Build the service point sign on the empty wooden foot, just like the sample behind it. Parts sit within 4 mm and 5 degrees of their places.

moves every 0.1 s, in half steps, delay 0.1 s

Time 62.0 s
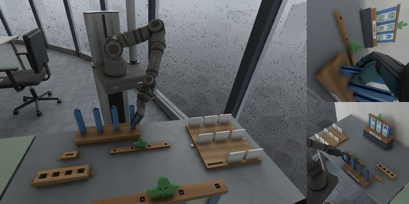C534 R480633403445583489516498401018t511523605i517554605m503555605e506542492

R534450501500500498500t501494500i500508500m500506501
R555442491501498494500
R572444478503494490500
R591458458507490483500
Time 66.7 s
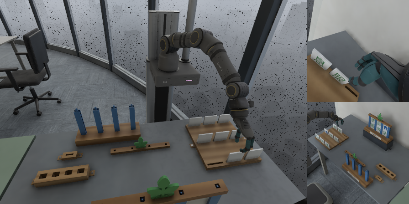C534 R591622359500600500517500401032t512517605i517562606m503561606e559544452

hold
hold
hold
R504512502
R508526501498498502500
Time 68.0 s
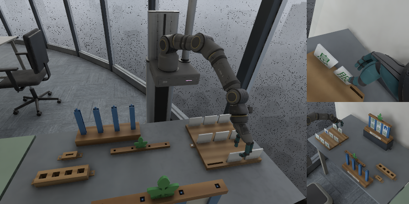C534 R593629360498600499518499402032t512517605i517562606m503561606e561550452

hold
R500504500t501504500i500496500m501497500
R498512500t501506500i500494500m501494500
R498526502
R498536502500498498500t500505500i500494500m500494500
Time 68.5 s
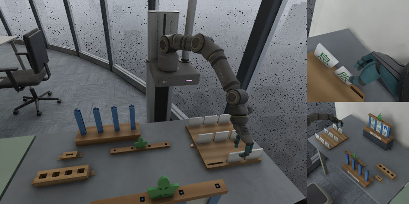C534 R593630360498600499518499402026t513520605i517559606m504559606e561550452

R498536502t500504500i500494500m500494500
R498526500t500504500i500494500m500494500
R496514500500500500500t500505500i500494500m500494500
Rt500505500i500494500m500494500
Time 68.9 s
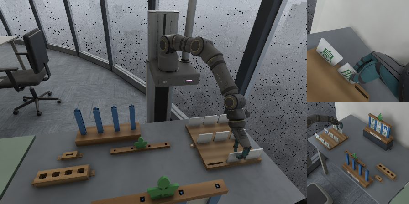C534 R593636360498600499519499402014t513525605i517552606m504551606e561554451

Rt500505500i500494500m500494500
Rt500505500i500493500m500494500
Rt500505500
Rt500504498i500497498m500498498
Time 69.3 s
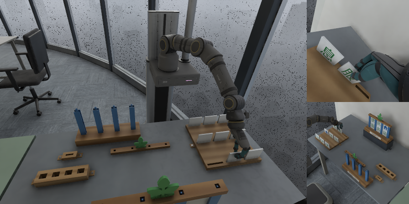C534 R593637360498600499519499402003t513529605i518546606m504545606e561554451

R500496500t500509497i500495498m500498498
R498492500t501513495i499494497m500497497
R496476500t501512496
R490458503t501512496i499492497m500495498
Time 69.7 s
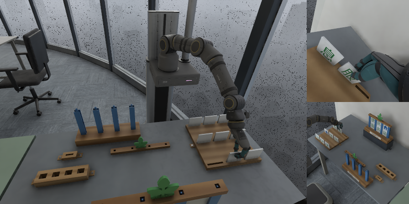C534 R593637360498600499519499402002t513530605i518545606m504545606e561554451

R473438508
R449424516
R420422527
R400426534
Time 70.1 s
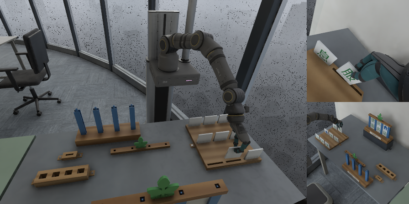C534 R589628361498600499519499402001t513531604i517545606m503544606e559544453

R387434539
R381440540
R379446540
R377448540
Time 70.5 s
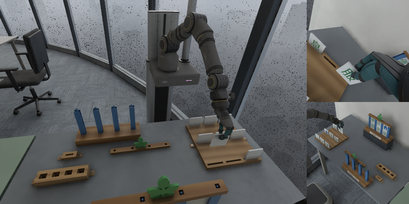C534 R571616367498600498519499402001t513531604i517545606m503544606e548526457

R377452540
R375452540
R375456540
R375456542
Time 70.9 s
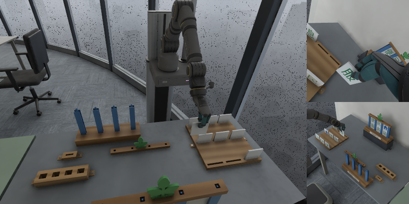C534 R550607374498600498519499402001t513531604i517545606m503544606e533515463

R375458542
R375458542
R373460541
R373462541
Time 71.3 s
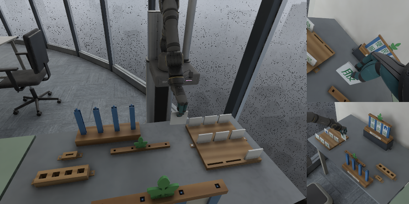C534 R529600381498600498519499402001t513531604i517545606m503544606e518509472

R371464541
R371464541
R371466541
R371466541
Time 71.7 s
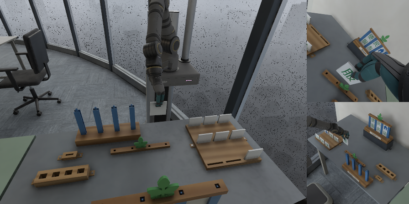C534 R507593389498600499519499402001t513531604i517545606m503544606e508507481

R371470543
R373474543
R387484537
R404494532
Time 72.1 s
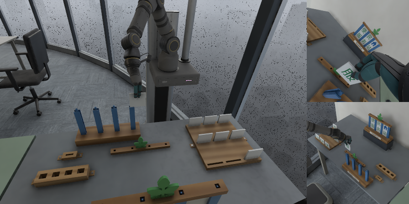C534 R484588396499600499519499402001t513531604i517545606m503544606e501507488

R439504519
R469510511
hold
R498506500
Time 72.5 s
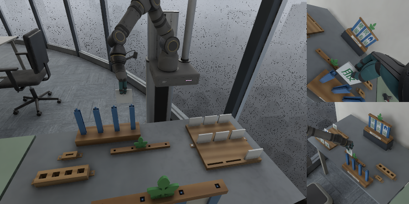C534 R471588400499600499519499402001t513531604i517545606m503544606e496509489

hold
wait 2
R502500498
hold
R500500500
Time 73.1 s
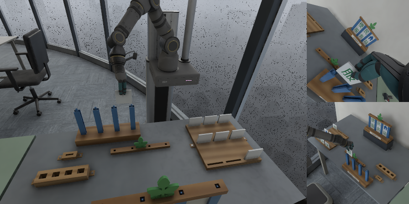C534 R471588400499600499519499402001t513531604i517545606m503544606e496509489

R498502500
R494504500498498498500
R488506501496494498500
R486508503494494499500
R488512503496494498500
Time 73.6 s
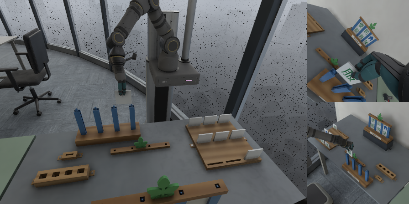C534 R470589400499600498520498402001t513531604i517545606m503544606e495510489

R494518502
R498524500
R500526498
R500524498
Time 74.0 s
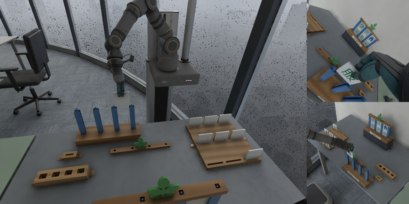C534 R469592401500600496523496403001t513531604i517545606m503544606e492511490

R500518498
hold
R500504500
hold
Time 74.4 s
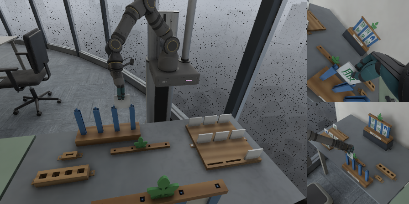C534 R469596401500600496523496403001t513531604i517545606m503544606e490513489

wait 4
R502500498
hold
hold
hold
R502506500
R502516498
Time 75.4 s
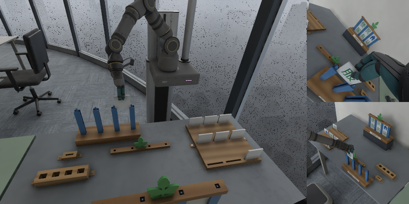C534 R469596400500600496523496403001t513531604i517545606m503544606e490513489

R502534498
R500554496
R498572498
R498586498
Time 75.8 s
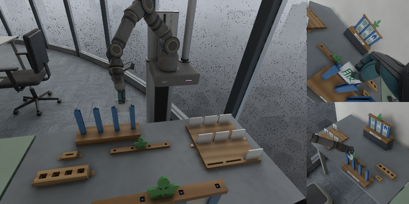C534 R469602400500600496523496403001t513531604i517545606m503544606e488515488

R498594498
R498596498
R498592498
R500582500
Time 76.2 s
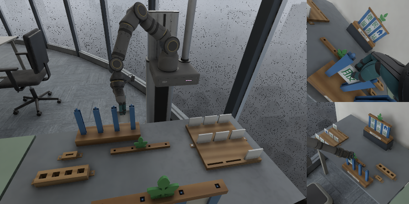C534 R468619400500600496523496403001t513531604i517545606m503544606e480523485

R502562500
R502540500
R500520498
R500508498
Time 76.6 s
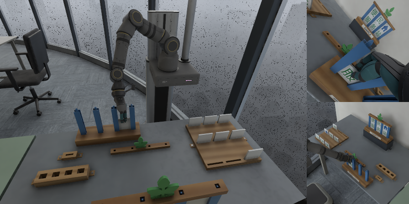C534 R469629400500600496523496403001t513531604i517545606m503544606e475531483

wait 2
Rt500506498i500496499m500498499
R500498500t500499500i500499500m500499500
Ri500501500m500501500
R500496500t500499500i500502500m500502500
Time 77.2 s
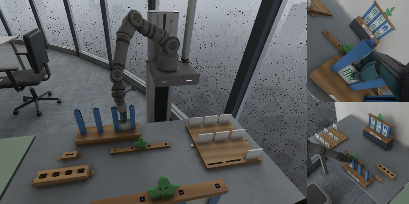C534 R469629400500600496523496403003t513529605i518545606m503545606e475531483

R500488498t500499500i500503500m500503500
R500476498t500498500i500503500m500503500
R502448498t500492500i500510500m500510500
R502420500t500488500i500514500m500513500
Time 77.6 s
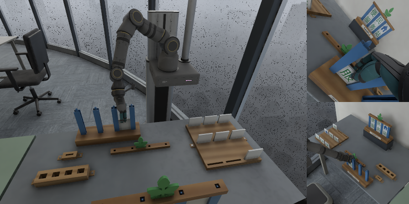C534 R468627400500600496523496403008t513527605i518548606m503548606e475530483

R502394500m500512500
R504384500t500495500
R522390498i500502499
R544404496
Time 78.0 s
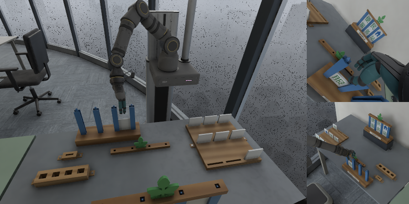C534 R469609400500600496523496403031t513517605i518561606m503561606e482520486

R580436491
R607466489502500500500
R627494487
R635508485502502500500
